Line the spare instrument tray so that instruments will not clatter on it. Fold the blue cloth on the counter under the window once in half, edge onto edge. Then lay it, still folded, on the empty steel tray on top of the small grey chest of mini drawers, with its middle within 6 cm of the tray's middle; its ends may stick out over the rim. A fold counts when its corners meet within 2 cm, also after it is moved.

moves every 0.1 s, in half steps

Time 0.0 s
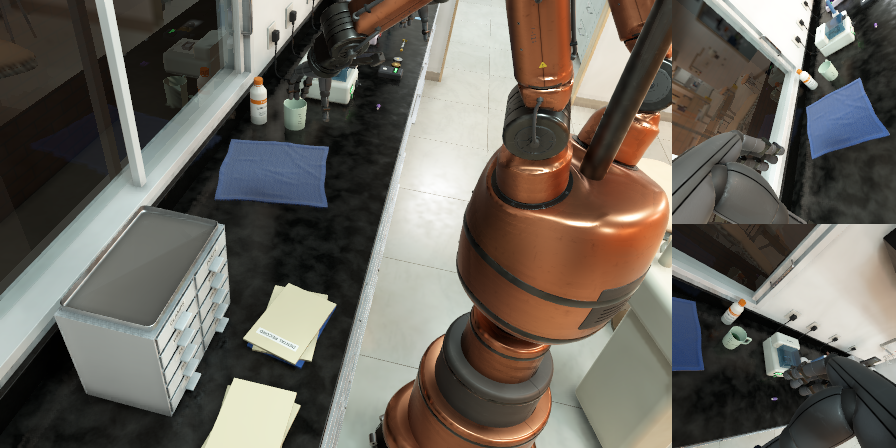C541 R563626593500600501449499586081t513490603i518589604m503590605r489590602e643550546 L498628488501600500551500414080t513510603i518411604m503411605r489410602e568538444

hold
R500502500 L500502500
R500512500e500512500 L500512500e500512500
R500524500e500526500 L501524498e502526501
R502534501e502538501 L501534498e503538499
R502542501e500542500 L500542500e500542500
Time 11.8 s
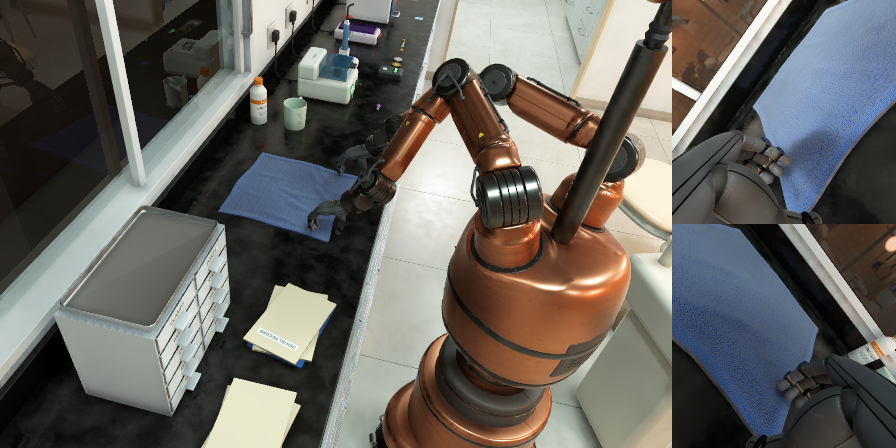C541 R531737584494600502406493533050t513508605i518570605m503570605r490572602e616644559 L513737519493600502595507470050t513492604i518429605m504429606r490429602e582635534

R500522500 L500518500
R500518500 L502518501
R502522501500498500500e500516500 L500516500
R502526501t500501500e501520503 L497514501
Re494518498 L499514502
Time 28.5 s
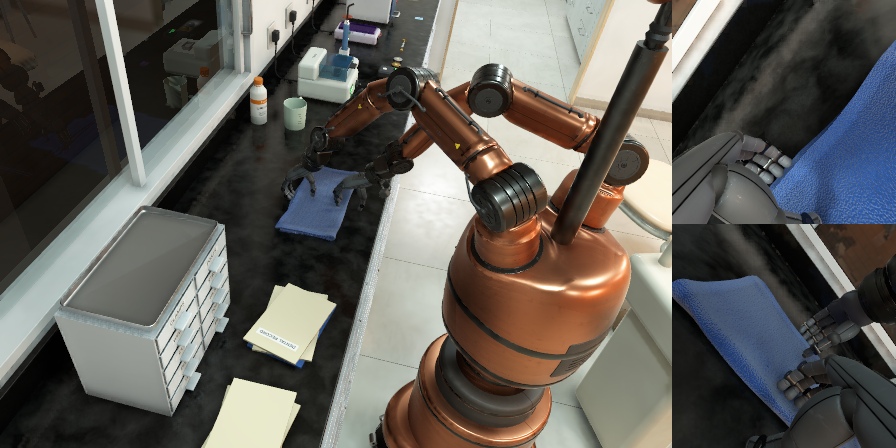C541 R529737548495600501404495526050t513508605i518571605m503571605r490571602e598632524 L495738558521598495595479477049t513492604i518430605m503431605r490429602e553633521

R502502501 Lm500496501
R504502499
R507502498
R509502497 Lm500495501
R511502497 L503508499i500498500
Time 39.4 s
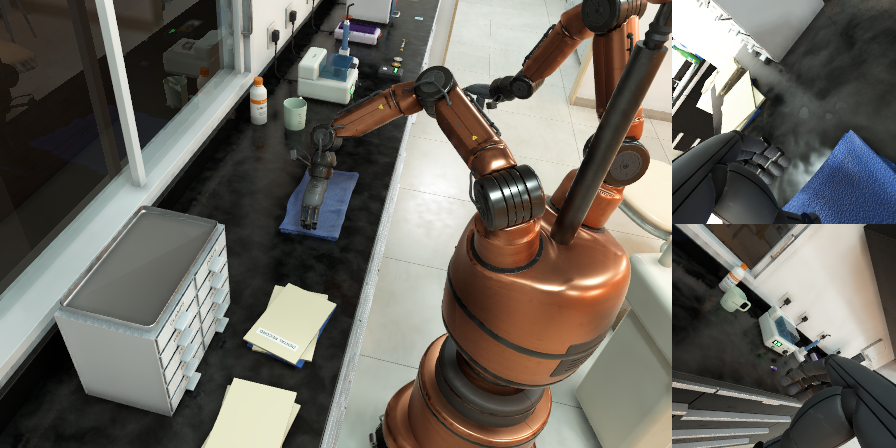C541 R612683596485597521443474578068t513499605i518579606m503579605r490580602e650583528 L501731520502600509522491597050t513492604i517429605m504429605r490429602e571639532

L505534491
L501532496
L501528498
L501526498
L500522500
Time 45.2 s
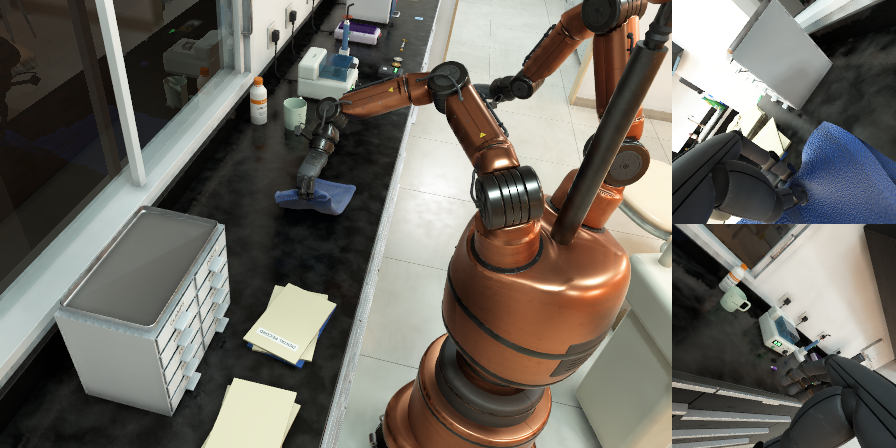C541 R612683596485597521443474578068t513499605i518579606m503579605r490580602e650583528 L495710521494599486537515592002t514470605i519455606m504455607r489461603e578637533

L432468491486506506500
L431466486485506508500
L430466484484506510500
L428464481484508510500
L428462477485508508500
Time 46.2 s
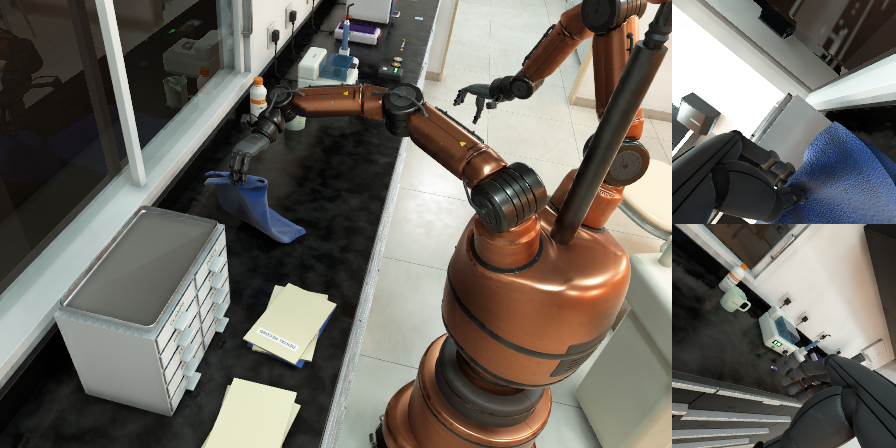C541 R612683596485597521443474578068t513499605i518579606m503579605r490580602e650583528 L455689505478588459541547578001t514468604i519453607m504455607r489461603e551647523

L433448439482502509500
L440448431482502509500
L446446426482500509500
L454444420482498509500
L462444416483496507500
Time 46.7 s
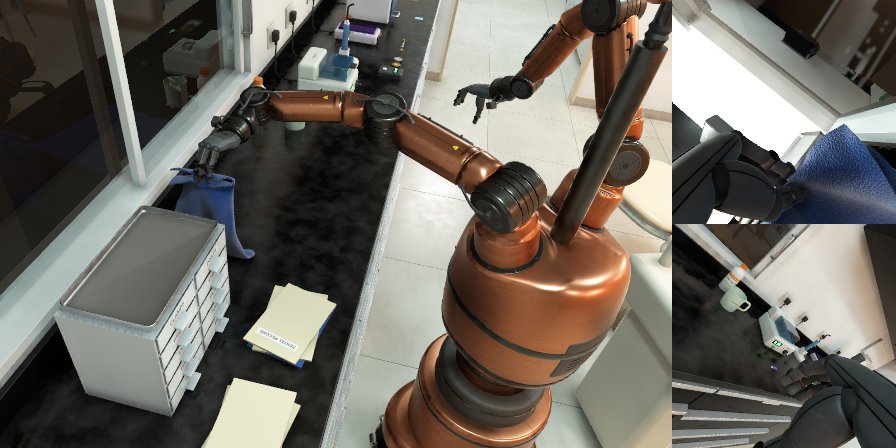C541 R612683596485597521443474578068t513499605i518579606m503579605r490580602e650583528 L439675484472578445537562569001t514467604i519453607m504454608r489461603e539648513

L466450416487494508500
L471460415489494507500
L475472414492496504500
L477482413e479502474
L480492412e481502475
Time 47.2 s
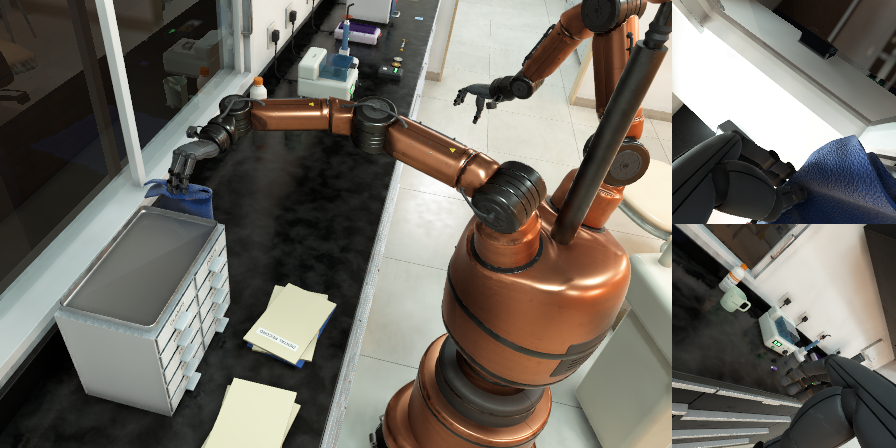C541 R612683596485597521443474578068t513499605i518579606m503579605r490580602e650583528 L432666461471573438532568566001t514467604i519453607m504454608r489461602e532647504

L481494414
L483494417502502501500
L483494417
L482498419
L482498419500502500500
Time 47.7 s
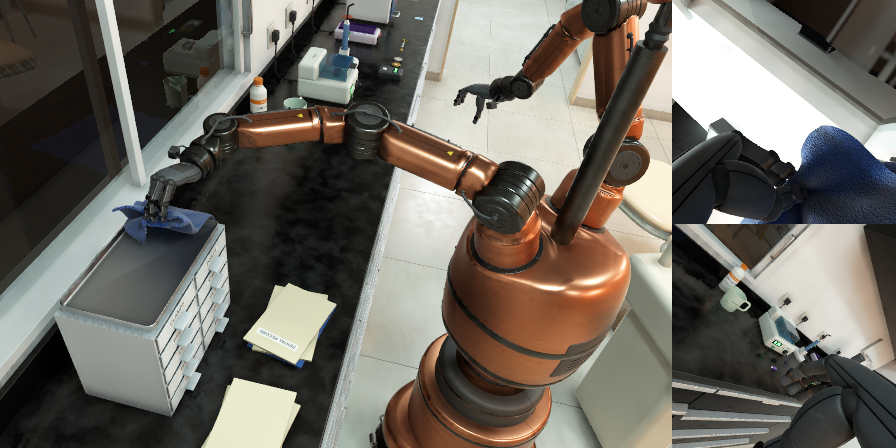C541 R612683596485597521443474578068t513499605i518579606m503579605r490580602e650583528 L427666438471574440533567566001t514467604i519453607m504454607r489461602e527645495

L483498423
L484498426
L483502429497502501500
L484504432495502503500
L485506436495502503500m501516491
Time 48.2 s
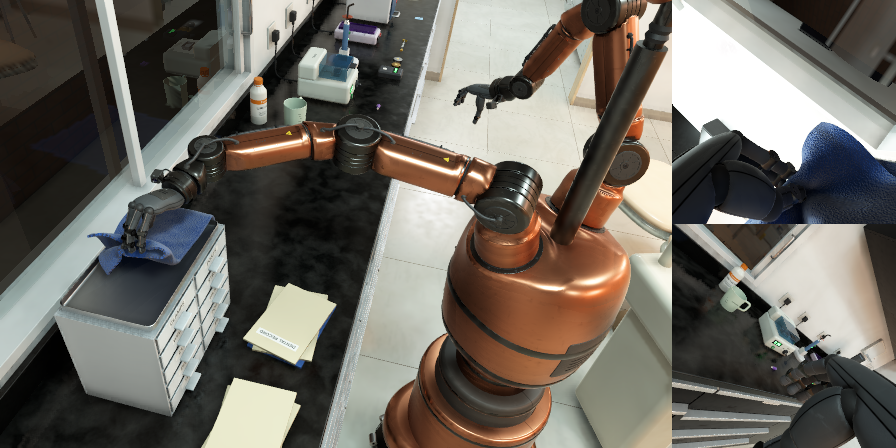C541 R612683596485597521443474578068t513499605i518579606m503579605r490580602e650583528 L422666419469573439533569565001t513467604i519453607m504454607r489461602e522647483

L488506439495502503500i496527486
L489506444494502504500
L488506446492502504500i496527486m503516491
L489506450492502504500
L489506455494502504500
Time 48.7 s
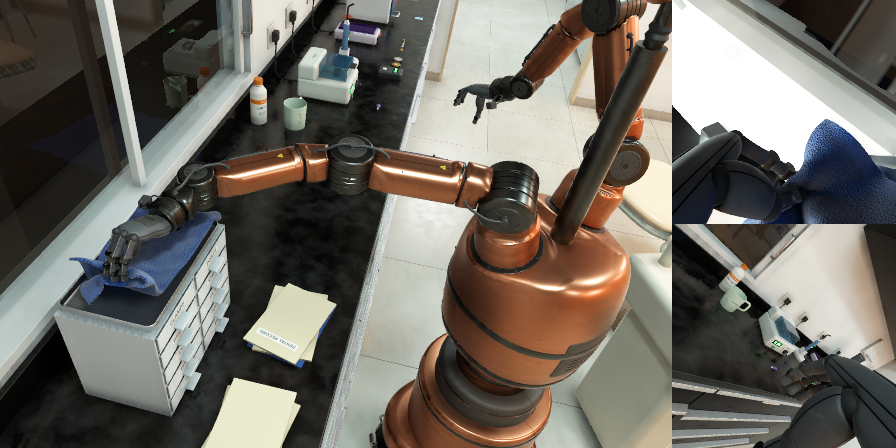C541 R612683596485597521443474578068t513499605i518579606m503579605r490580602e650583528 L419668404466568435532573560000t513467604i519453607m502455607r489461602e518652471

L490506459494502504500
L493506464495502503500
L497504478
hold
hold
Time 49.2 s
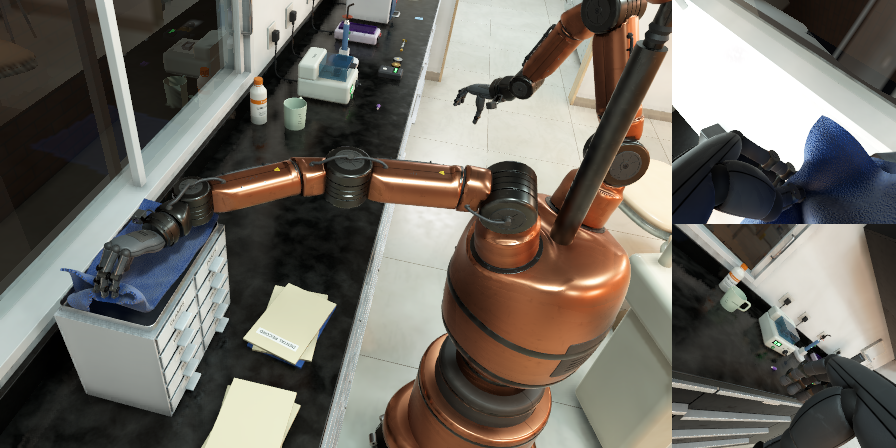C541 R612683596485597521443474578068t513499605i518579606m503579605r490580602e650583528 L418669397464566434532575558000t513467604i519453607m502455607r489461602e517655464

hold
hold
hold
hold
hold
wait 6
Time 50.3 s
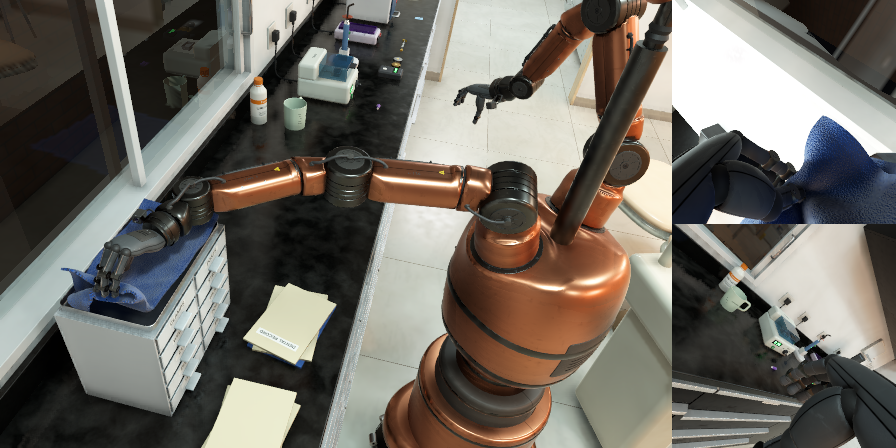C541 R612683596485597521443474578068t513499605i518579606m503579605r490580602e650583528 L418669397464566434532575558000t513467604i519454607m502455607r489461602e517655465

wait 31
Lt504470484i497522490m502512493r500498500
L501498498t501490495i498506496m501498497r499490501
Lt500512500i499488499m500485499r498476502
L500498500t500519501i499484499m499484499r499479500
Lt501521501i499482498m500485498r501485499
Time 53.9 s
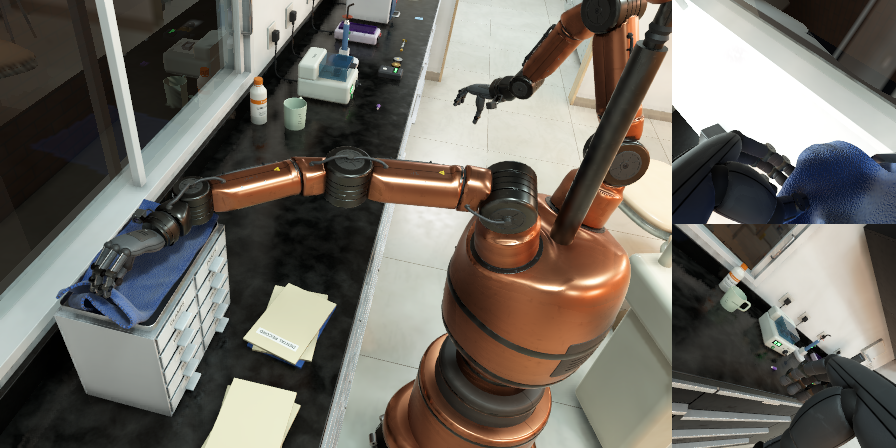C541 R612683596485597521443474578068t513499605i518579606m503579605r490580602e650583528 L418669397464566434532575558025t513479604i518442606m503441606r488440603e517654464

Lt500513500i500490499m500492499r502494498
Lt500504500i500497500m500497500
hold
Lt500499500m500501500
Lt500499500
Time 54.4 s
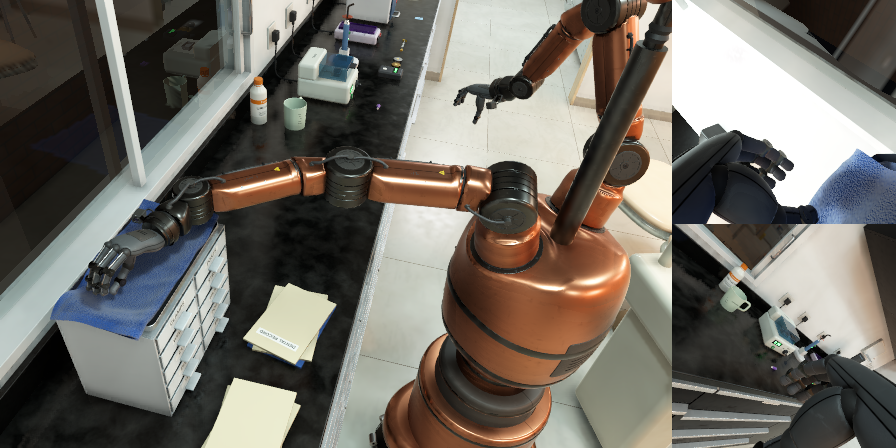C541 R612683596485597521443474578068t513499605i518579606m503579605r490580602e650583528 L418669397464566434532575558037t513486604i517436605m503436606r490436602e517654464

hold
hold
hold
hold
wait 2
L508476501t500506500i500494500m500494500r500494500
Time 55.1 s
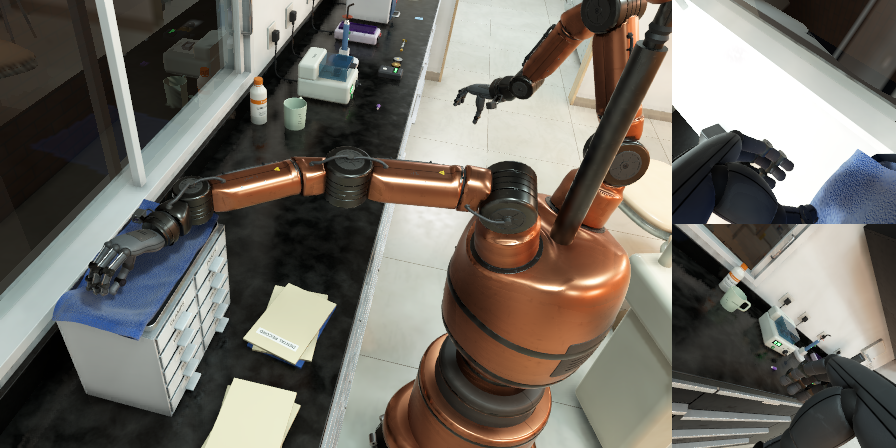C541 R612683596485597521443474578068t513499605i518579606m503579605r490580602e650583528 L418669397464566434532575558037t513486604i517436605m503436605r490436602e517654464

L516452503t500515500i500485500m500485500r500485500
L527436509r500485500
L536432512
L550432514501502498500
L560438515503506497500
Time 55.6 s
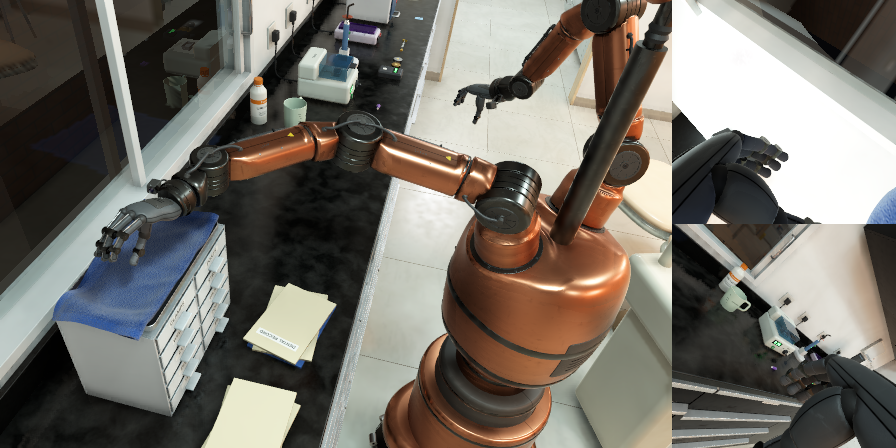C541 R611683596485597521443474578068t513499605i518579606m503579605r490580602e650583528 L427652401464566435533575557066t513500605i517421606m503421605r490420602e521642478

L568446518505512497500
L572452519506516496500
L572460519506520494500
L572466517507522492500
L572472517507524492500
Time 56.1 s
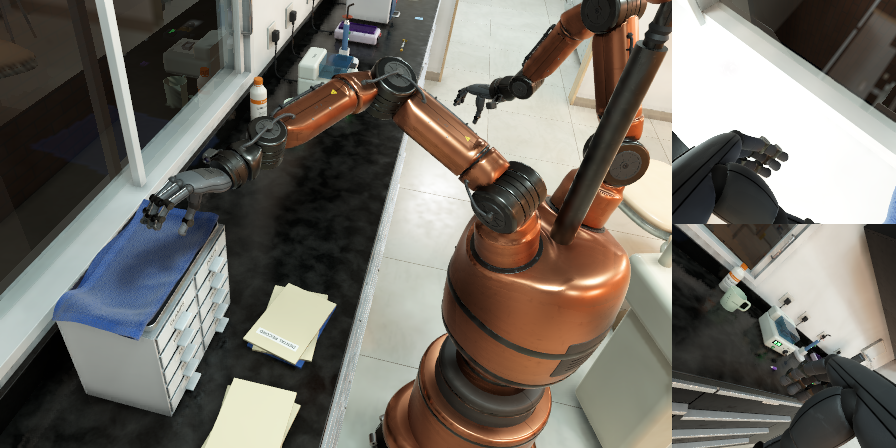C541 R612683596485597521443474578068t513499605i518579606m503579605r490580602e650583528 L445639407456572446547570554066t513501604i517421606m503421605r490420602e535620493

L574478517507526492500
L572482517509526492500
L572486519509526490500
L570490518509528490500
L567494519509528492500
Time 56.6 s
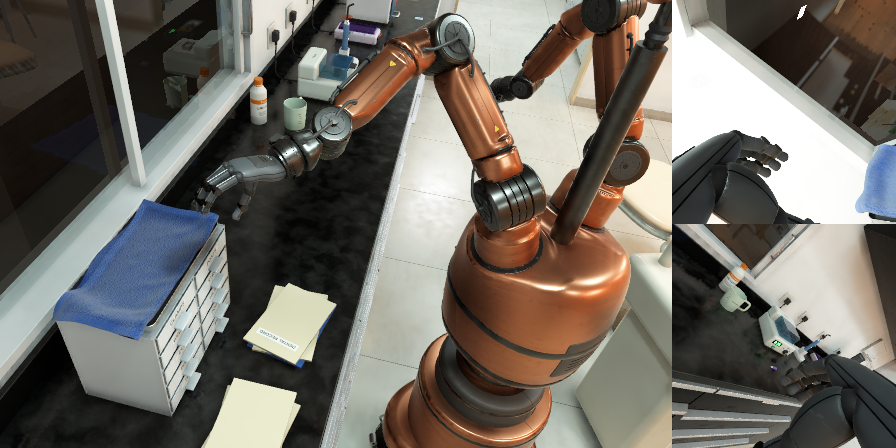C541 R612683596485597521443474578068t513499605i518579606m503579605r490580602e650583528 L464634413450578464565562544066t513501604i517421606m503421605r490420602e556595490

L567498519509526492500
L561502520507524492500
L536502512504516493500
L511500504503506497500
hold
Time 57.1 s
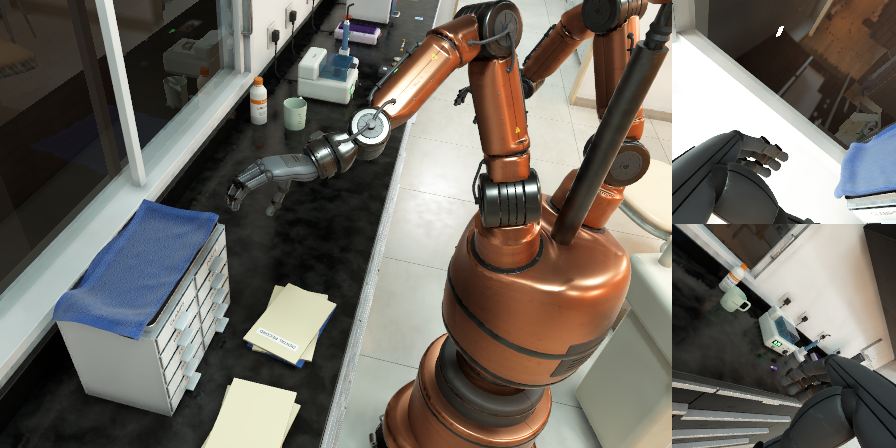C541 R612683596485597521443474578068t513499605i518579606m503579605r490580602e650583528 L475634416449582474574557537066t513501604i517421606m503421605r490420602e572583480

hold
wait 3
L500498500
hold
hold
hold
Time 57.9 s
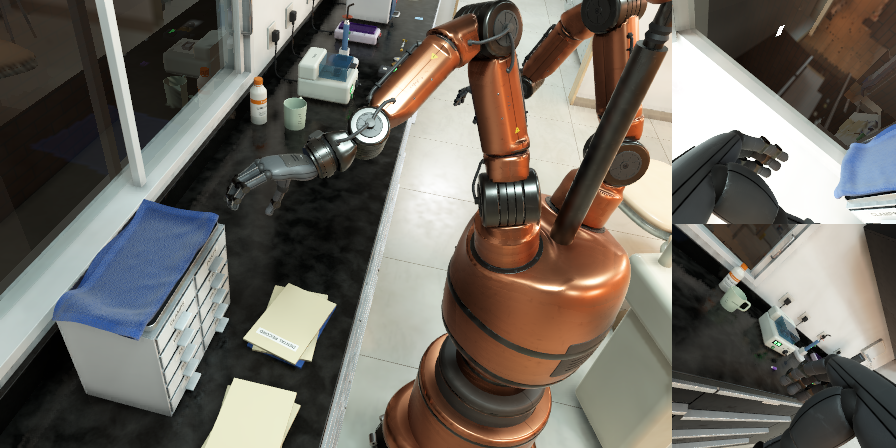C541 R612683596485597521443474578068t513499605i518579606m503579605r490580602e650583528 L475634416449582474573557537066t513501604i517421606m503421605r490420602e572583480

L491508476485506500500
L479518453473514500500
L476524444467516498500
L477522447467516498500e436528484
L480520450466514500500e437528480
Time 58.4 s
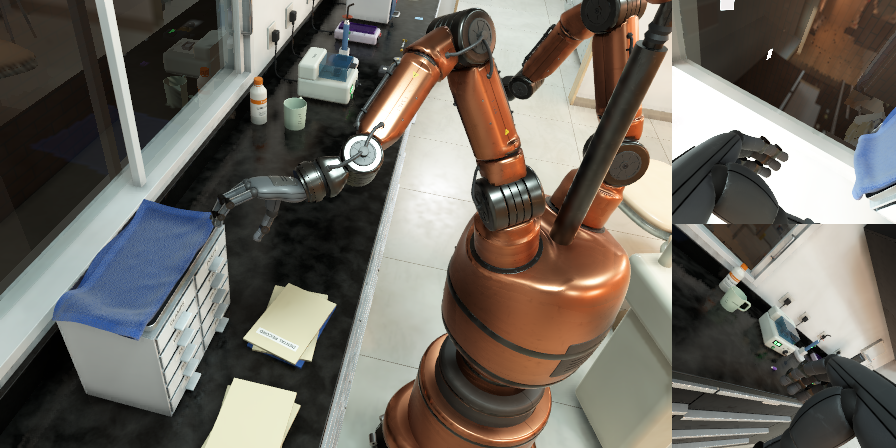C541 R611683596485597521443474578068t513499605i518579606m503579605r490580602e650583528 L470639405447576462578561515066t513501604i517421606m503421605r490420602e559588477

L482520452466514500500e444526472
L480520452467516498500e448528465
L480520452467516498500e448532465
L482520452467516498500e450534467
L481518454466516500500
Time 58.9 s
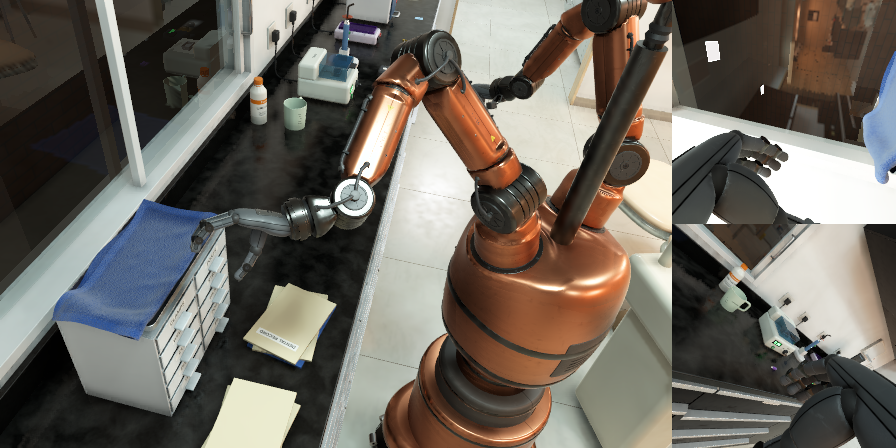C541 R612683596485597521443474578068t513499605i518579606m503579605r490580602e650583528 L464645392442563449579559484066t513501604i517421606m503421605r490420602e545596468

L481518456466516500500
L481518454467514498500
L482520452467514498500
L481520454467514498500
L481520454467516498500
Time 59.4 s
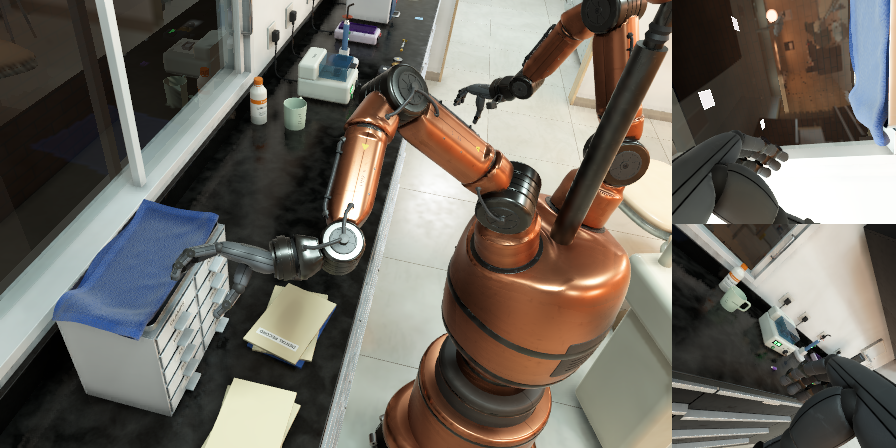C541 R612683596485597521443474578068t513499605i518579606m503579605r490580602e650583528 L459650379435547441576548456066t513501604i517421606m503421605r490420602e532609458

L481520454467516498500
L482520452469514498500e466564455
L479520453467516498500
L479522453467516498500
L480522452467514498500
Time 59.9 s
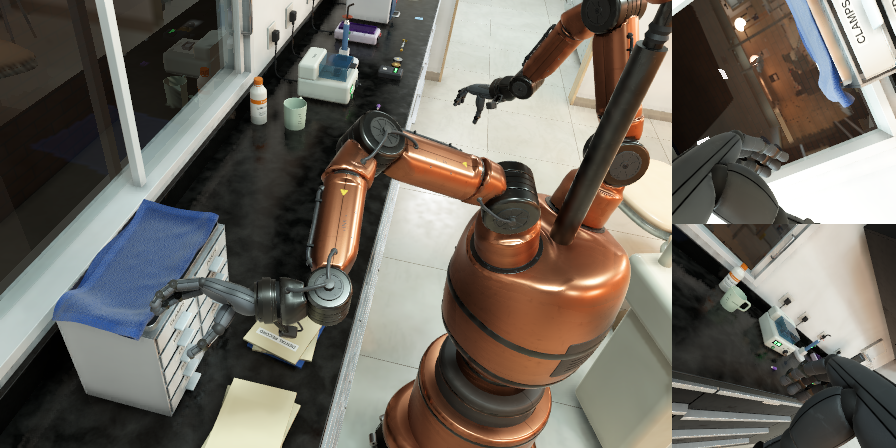C541 R612683596485597521443474578068t513499605i518579606m503579605r490580602e651583528 L453656366427531439568530433066t513501604i517421606m503421605r490420602e524626445

L480522450467514498500
L479520449467516498500
L477522448467516498500
L477524447467516498500
L478524445467516498500
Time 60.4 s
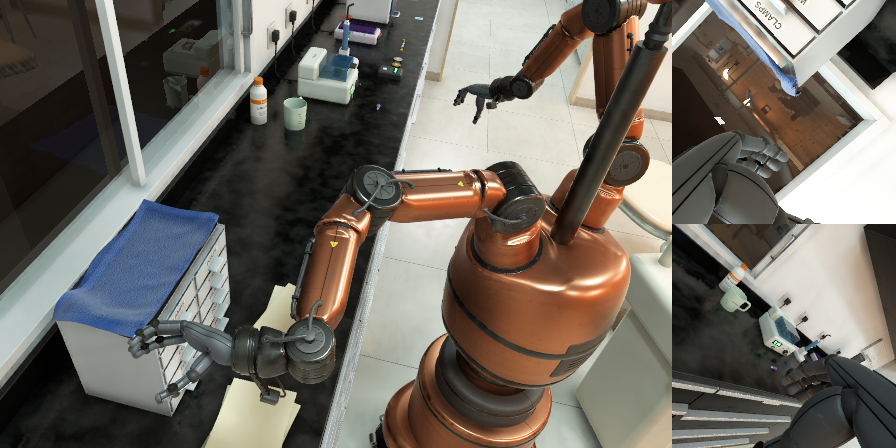C541 R612683596485597521443474578068t513499605i518579606m503579605r490580602e651583528 L447662351418514444557505418066t513501604i517421606m503421605r490420602e525642426

L479522447471514499500
L487514469481508500500
L496504492
hold
hold
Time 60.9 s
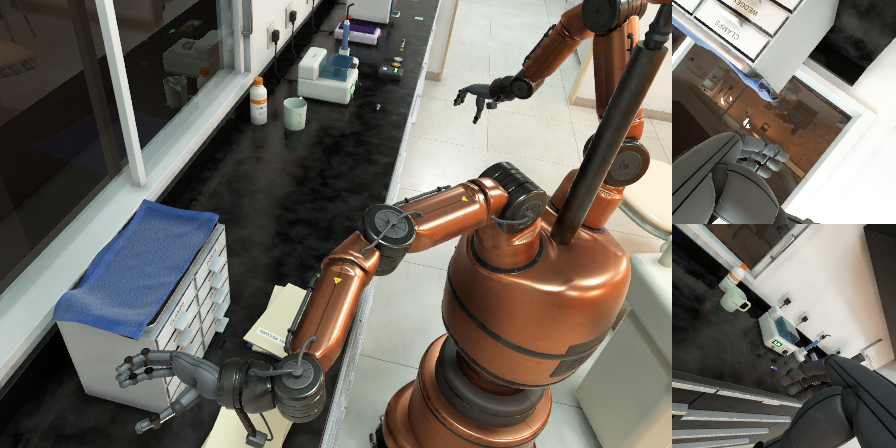C541 R612683596485597521443474578068t513499605i518579606m503579605r490580602e651583528 L444665344415507448552493415066t513501604i517421606m503421605r490420602e530650414

hold
hold
L501500498
hold
hold
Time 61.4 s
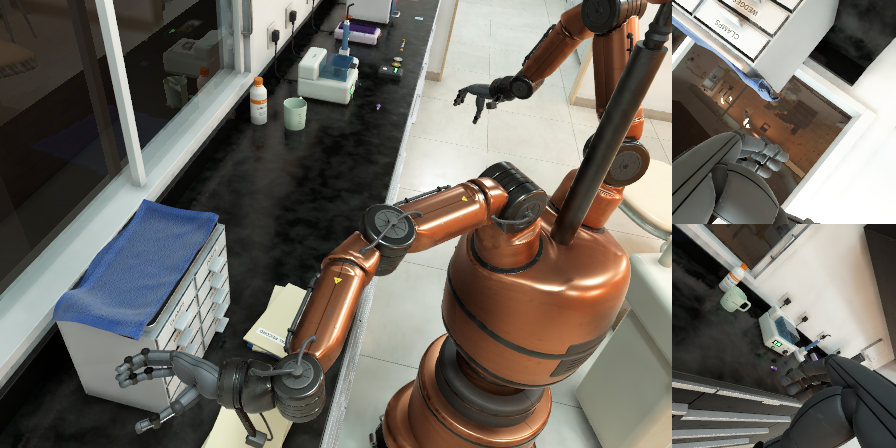C541 R612683596485597521443474578068t513499605i518579606m503579605r490580602e650583528 L444665344415507448552493415066t513501604i517421606m503421605r490420602e530650414

hold
L498480525513494494500
L499460550525486489500
L501452563530480486500
L501458561530480486500e478440588
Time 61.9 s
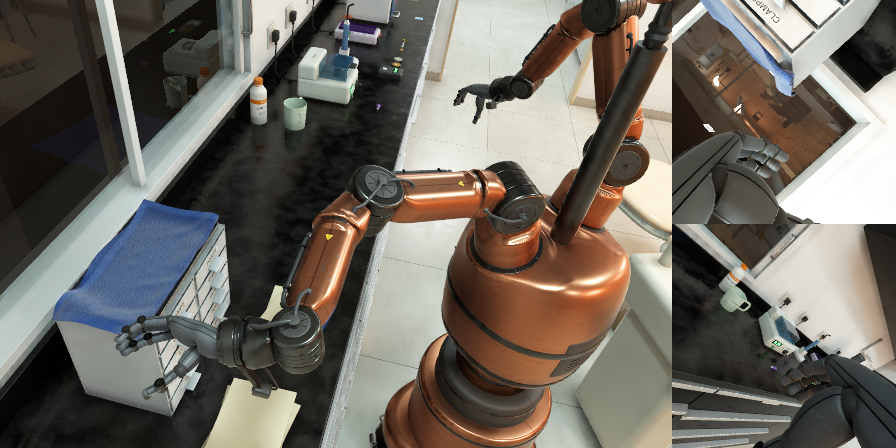C541 R612683596485597521443474578068t513499605i518579606m503579605r490580602e650583528 L444658355422523442560502420066t513501604i517421606m503421605r490420602e525640427

L499462556530482486500e488448576
L497466556530482486500
L496470558530480486500
L494472559530480486500
L492476558530482486500
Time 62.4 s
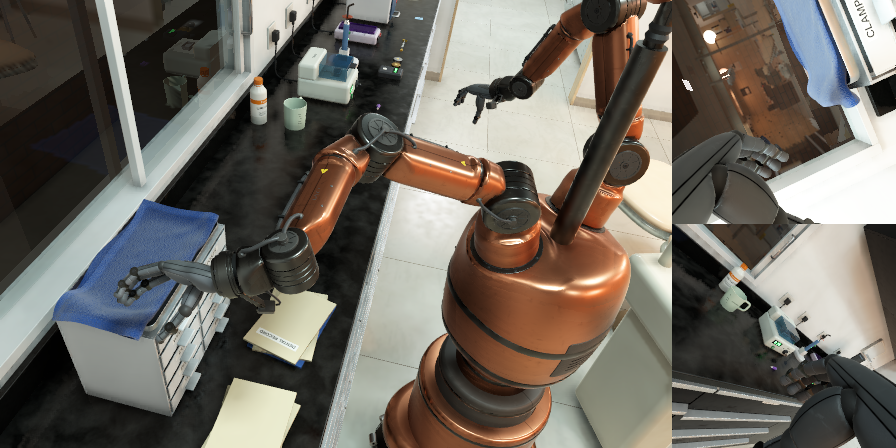C541 R612683596485597521443474578068t513499605i518579606m503579605r490580602e650583528 L443651370437548439575514435066t513501604i517421606m503421605r490420602e524626446

L489480555530482486500
L486484556530482486500
L484488558530482486500e507484538
L481492559528482486500
L479498558528482486500
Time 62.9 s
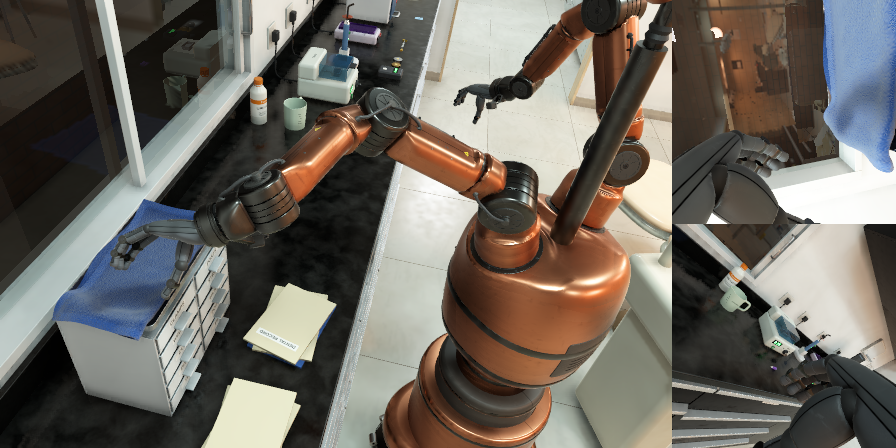C541 R612683596485597521443474578068t513499605i518579606m503579605r490580602e650583528 L439648386455570445586518453066t513501604i517421606m503421605r490420602e526619457

L478500556530482486500
L477506553530482486500
L473512550530482486500
L473516550530482486500
L473520550530482486500
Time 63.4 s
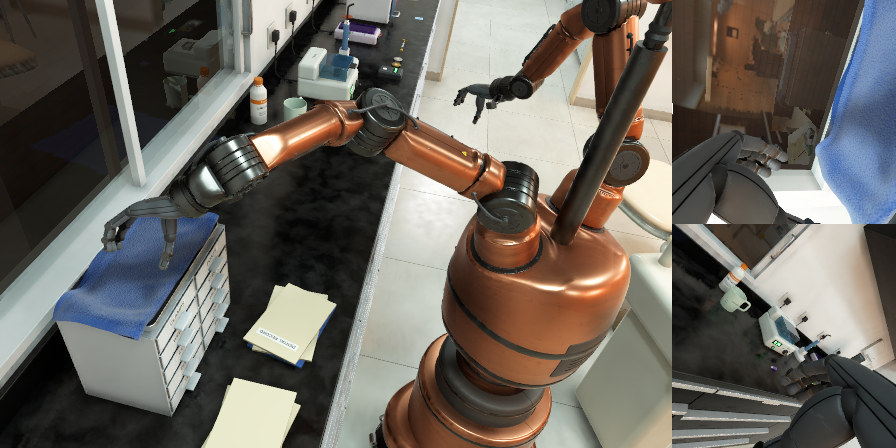C541 R612683596485597521443474578068t513499605i518579606m503579605r490580602e650583528 L432651401473588461595517473066t513501604i517421606m503421605r490420602e525621460

L473522550530482486500
L474524548530480486500
L473528550530480486500
L473530550529482488500
L477534552529482488500
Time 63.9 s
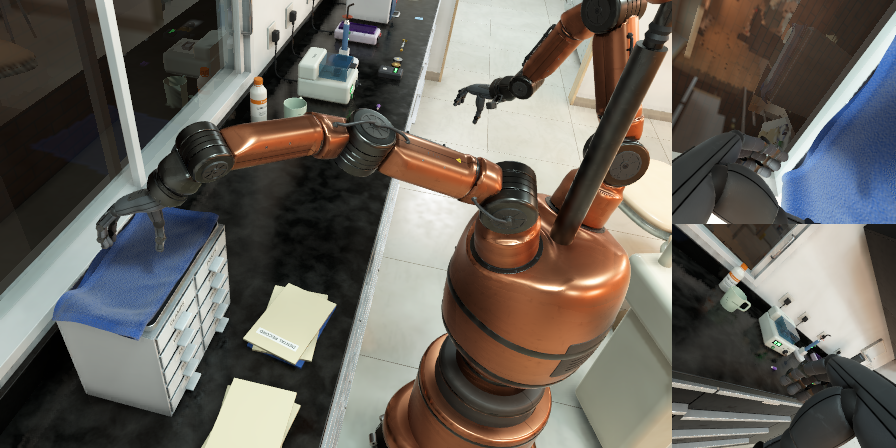C541 R612683596485597521443474578068t513499605i518579606m503579605r490580602e650583528 L426660416490598483599509494066t513501604i517421606m503421605r490420602e522628455

L485534552527482488500
L492532550522484490500
L502530545519488493500
L509526538514492494500
L507514523508496496500
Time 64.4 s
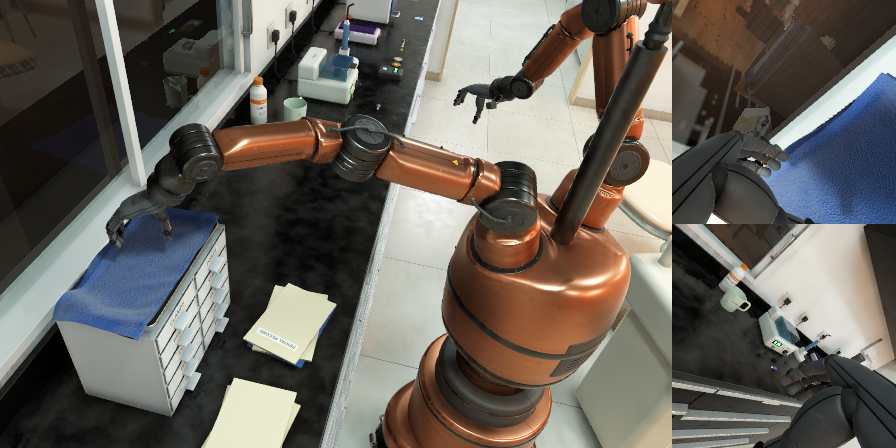C541 R612683596485597521443474578068t513499605i518579606m503579605r490580602e650583528 L426668428499600499600501507066t513501604i517421606m503421605r490420602e521633457

L504504508
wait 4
L500498500
hold
L500498500
hold
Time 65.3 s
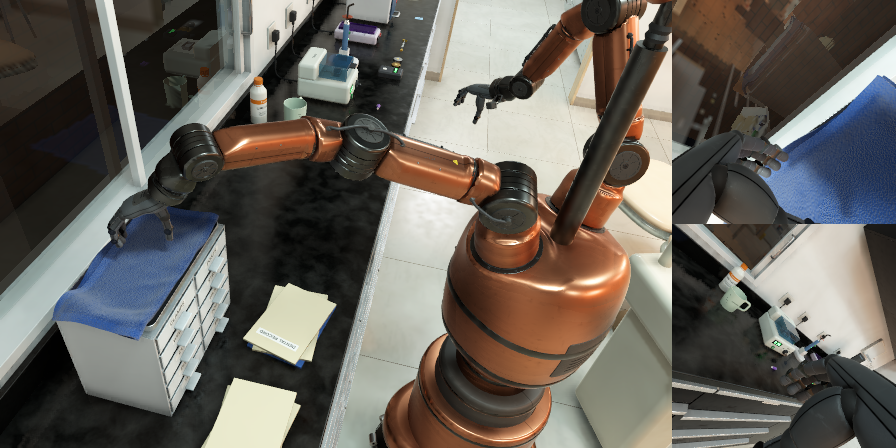C541 R612683596485597521443474578068t513499605i518579606m503579605r490580602e650583528 L426668429499600500600501507066t513501604i517421606m503421605r490420602e521633458

hold
L500516500
L500534500
L499540502
L500534500
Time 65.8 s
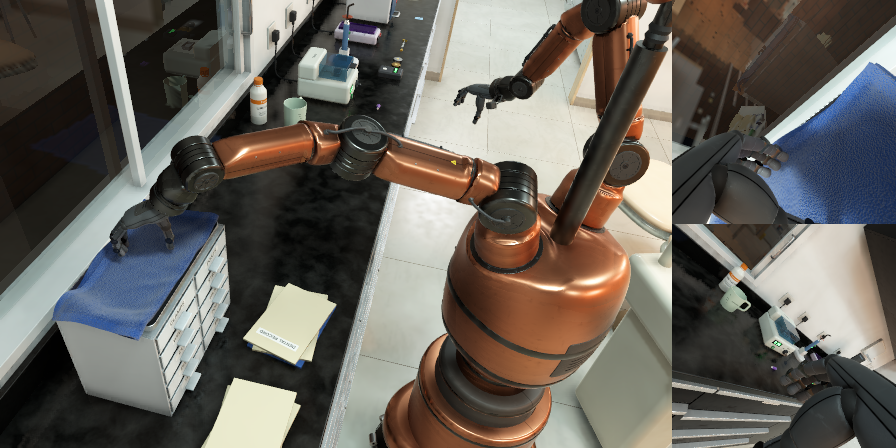C541 R612683596485597521443474578068t513499605i518579606m503579605r490580602e650583528 L426675429499600500600501507066t513501604i517421606m503421605r490420602e520634460

L503526499
L503520499
L500512500
hold
hold
L501502504m500499500
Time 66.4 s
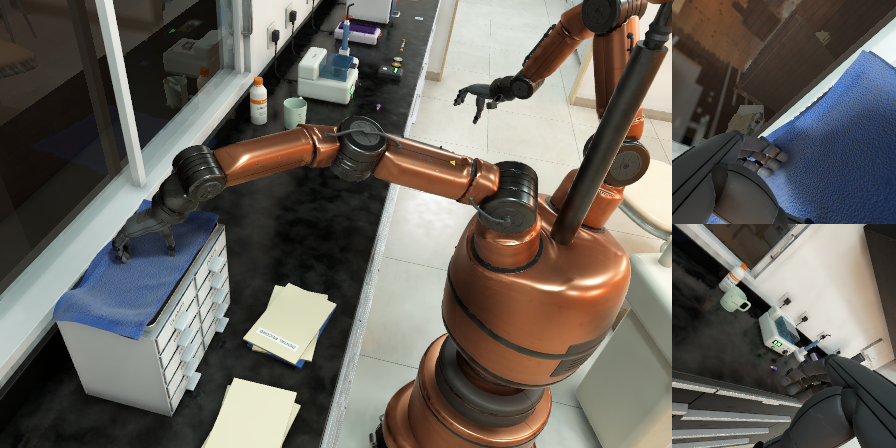C541 R612683596485597521443474578068t513499605i518579606m503579605r490580602e650583528 L426678428499600500600501507067t513501604i517421605m503421605r490420602e520636461

L503502511
L505502518e500500521
L506502521i501499500e502502526
L507502525
L507502525
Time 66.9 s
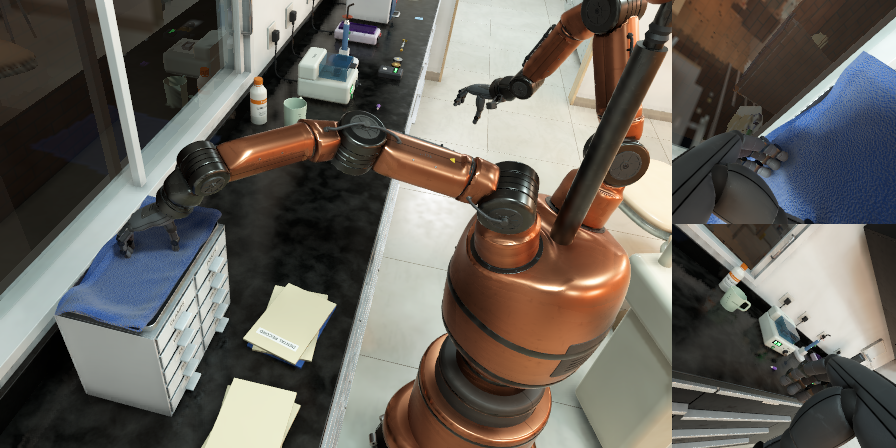C541 R612683596485597521443474578068t513499605i518579606m503579605r490580602e650583528 L427678433499600499600501507068t512501604i518420605m503420605r490420602e520635467

L505502523
L504502520
L505502518i500501499m501501500
L504504514
L502502507
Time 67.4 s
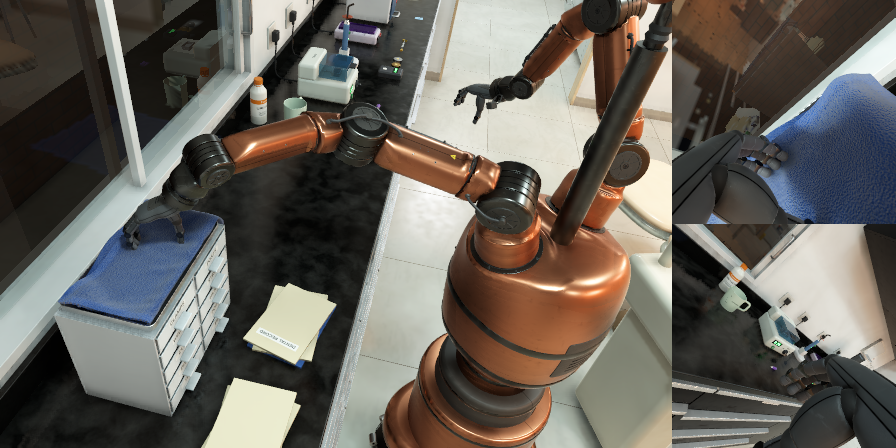C541 R612683596485597521443474578068t513499605i518579606m503579605r490580602e651583528 L428678438499600499600501507067t512501604i518421605m504421605r490420602e521634472

hold
L499502502
Li500500501
hold
Lm500500501
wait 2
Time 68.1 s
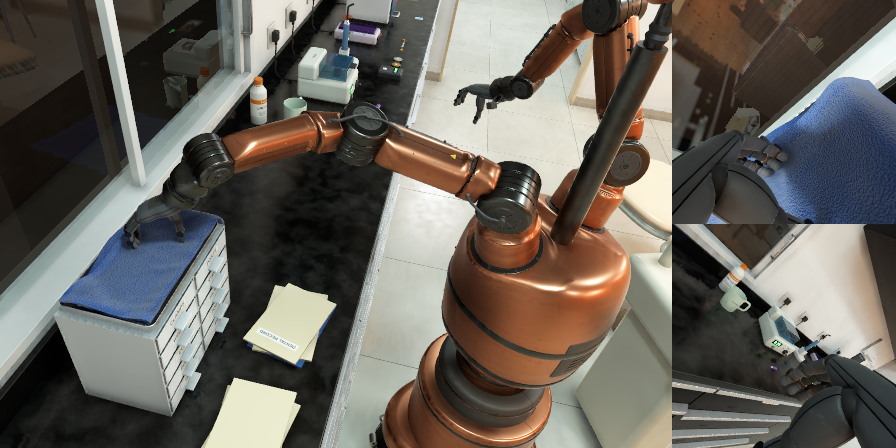C541 R612683596485597521443474578068t513499605i518579606m503579605r490580602e651583528 L428678438499600499600501507067t512501604i518421605m504421606r490420602e521634472

L501502504m499500500
L503504511
L505504518
L505502523
L505502525
